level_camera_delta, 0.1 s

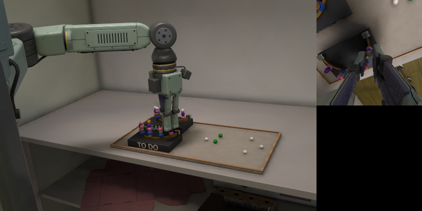R 1 352 901, 0 100 0, 58 1 -81, 13. Base. Camera 431, -3 32 95, 100 8 0

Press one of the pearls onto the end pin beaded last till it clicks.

R500500500500500500505 B500500500
